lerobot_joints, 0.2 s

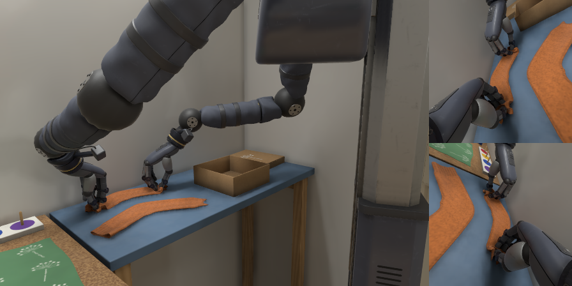R joints 7 28 -33 95 25 -49 3, 475 -153 14, 0 0 -100, 87 49 0, 1, tips 16 42 121, 21 58 124, 4 59 123, -12 58 122, -27 60 109. L joints 45 7 -54 42 78 -57 -73, 566 18 15, 0 0 -100, -9 100 0, 1, tips 16 -42 121, 21 -57 124, 5 -59 124, -12 -57 122, -28 -60 109. Torso joints 842. Base. Camera -8 660 357, 34 -91 -22, -94 -34 -3
{"right_j1.pos": 7.2, "right_j2.pos": 28.0, "right_j3.pos": -33.1, "right_j4.pos": 94.8, "right_j5.pos": 25.5, "right_j6.pos": -48.6, "right_j7.pos": 3.2, "right_grip.pos": 1, "right_thumb_x.pos": 16.3, "right_thumb_y.pos": 42.1, "right_thumb_z.pos": 121.2, "right_index_x.pos": 20.8, "right_index_y.pos": 57.5, "right_index_z.pos": 124.0, "right_middle_x.pos": 4.0, "right_middle_y.pos": 59.3, "right_middle_z.pos": 123.4, "right_ring_x.pos": -12.2, "right_ring_y.pos": 58.1, "right_ring_z.pos": 121.7, "right_little_x.pos": -27.5, "right_little_y.pos": 60.2, "right_little_z.pos": 109.2, "left_j1.pos": 44.5, "left_j2.pos": 7.0, "left_j3.pos": -54.3, "left_j4.pos": 42.2, "left_j5.pos": 77.8, "left_j6.pos": -56.5, "left_j7.pos": -73.3, "left_grip.pos": 1, "left_thumb_x.pos": 16.1, "left_thumb_y.pos": -42.1, "left_thumb_z.pos": 121.3, "left_index_x.pos": 21.0, "left_index_y.pos": -57.0, "left_index_z.pos": 124.1, "left_middle_x.pos": 4.5, "left_middle_y.pos": -58.6, "left_middle_z.pos": 123.5, "left_ring_x.pos": -12.2, "left_ring_y.pos": -57.4, "left_ring_z.pos": 121.6, "left_little_x.pos": -27.7, "left_little_y.pos": -59.5, "left_little_z.pos": 109.4, "t1.pos": 842.2, "forward.pos": 0.0, "left.pos": 0.0, "turn_left.pos": 0.0}

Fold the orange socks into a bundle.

{"right_j1.pos": 7.5, "right_j2.pos": 27.9, "right_j3.pos": -33.2, "right_j4.pos": 94.6, "right_j5.pos": 25.7, "right_j6.pos": -48.8, "right_j7.pos": 3.1, "right_grip.pos": 0, "right_thumb_x.pos": 16.3, "right_thumb_y.pos": 49.1, "right_thumb_z.pos": 118.2, "right_index_x.pos": 20.8, "right_index_y.pos": 52.5, "right_index_z.pos": 122.0, "right_middle_x.pos": 4.0, "right_middle_y.pos": 57.5, "right_middle_z.pos": 123.4, "right_ring_x.pos": -12.1, "right_ring_y.pos": 56.7, "right_ring_z.pos": 121.7, "right_little_x.pos": -27.5, "right_little_y.pos": 58.4, "right_little_z.pos": 109.2, "left_j1.pos": 44.6, "left_j2.pos": 7.0, "left_j3.pos": -54.4, "left_j4.pos": 42.3, "left_j5.pos": 77.7, "left_j6.pos": -56.7, "left_j7.pos": -73.0, "left_grip.pos": 0, "left_thumb_x.pos": 16.1, "left_thumb_y.pos": -49.0, "left_thumb_z.pos": 119.3, "left_index_x.pos": 20.2, "left_index_y.pos": -51.9, "left_index_z.pos": 123.0, "left_middle_x.pos": 4.5, "left_middle_y.pos": -57.1, "left_middle_z.pos": 123.7, "left_ring_x.pos": -12.2, "left_ring_y.pos": -55.1, "left_ring_z.pos": 121.6, "left_little_x.pos": -27.7, "left_little_y.pos": -57.1, "left_little_z.pos": 109.4, "t1.pos": 842.0, "forward.pos": 0.1, "left.pos": 0.0, "turn_left.pos": 0.0}
